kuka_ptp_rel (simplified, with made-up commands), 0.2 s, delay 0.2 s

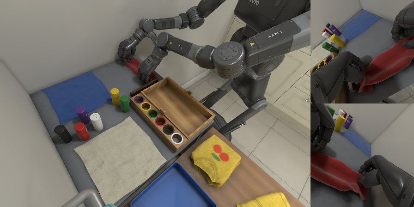R joints 18 25 -13 77 48 -42 -26, 558 -266 26, 24 10 -97, 89 38 26, 9, tips 15 35 124, 21 59 126, 4 58 125, -12 58 122, -27 60 109. L joints 55 -8 -89 58 24 -73 100, 485 -123 19, -6 -15 -99, -94 -32 10, 0, tips 16 -46 120, 21 -57 125, 5 -56 123, -13 -56 122, -27 -58 109. Torso joints 398. Base. Camera 675 500 608, -25 -57 -78, -95 30 8

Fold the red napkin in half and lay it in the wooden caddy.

R: GRIP(0.0)
R: SET_thumb({thumb_x 1.2, thumb_y 10.0, thumb_z -5.8})
R: SET_index({index_x 0.0, index_y -6.3, index_z -2.5})
R: SET_middle({middle_x 0.0, middle_y -3.7, middle_z -1.5})
R: SET_ring({ring_x 0.0, ring_y -1.6, ring_z 0.1})
R: SET_little({little_x -0.1, little_y -1.6, little_z 0.1})
L: SET_thumb({thumb_x -0.2, thumb_y -1.1, thumb_z 0.1})
L: SET_index({index_x 0.8, index_y 1.4, index_z -0.6})
L: SET_middle({middle_x -0.2, middle_y 1.7, middle_z -0.1})
L: SET_little({little_x 0.2, little_y 1.6, little_z 0.0})
